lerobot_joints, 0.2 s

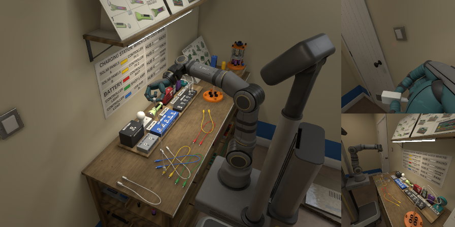R joints -9 -4 -24 95 -115 -87 161, 408 103 480, -33 80 -50, 92 39 0, 1, tips 12 29 91, 16 46 93, 5 38 53. Torso joints 571. Base. Camera -15 756 1002, 38 -71 -60, -88 -47 0
{"j1.pos": -8.8, "j2.pos": -3.8, "j3.pos": -23.9, "j4.pos": 94.6, "j5.pos": -115.3, "j6.pos": -86.6, "j7.pos": 161.2, "grip.pos": 1, "thumb_x.pos": 12.1, "thumb_y.pos": 28.6, "thumb_z.pos": 91.1, "index_x.pos": 15.6, "index_y.pos": 45.7, "index_z.pos": 93.4, "middle_x.pos": 5.1, "middle_y.pos": 37.6, "middle_z.pos": 52.9, "t1.pos": 571.5, "forward.pos": 0.0, "left.pos": 0.0, "turn_left.pos": 0.0}

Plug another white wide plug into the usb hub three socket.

{"j1.pos": -8.7, "j2.pos": -3.3, "j3.pos": -24.1, "j4.pos": 93.6, "j5.pos": -114.9, "j6.pos": -87.9, "j7.pos": 161.5, "grip.pos": 0, "thumb_x.pos": 17.7, "thumb_y.pos": 51.0, "thumb_z.pos": 76.1, "index_x.pos": 21.1, "index_y.pos": 24.2, "index_z.pos": 75.4, "middle_x.pos": 5.1, "middle_y.pos": 37.6, "middle_z.pos": 53.0, "t1.pos": 571.5, "forward.pos": 0.0, "left.pos": 0.1, "turn_left.pos": 0.0}
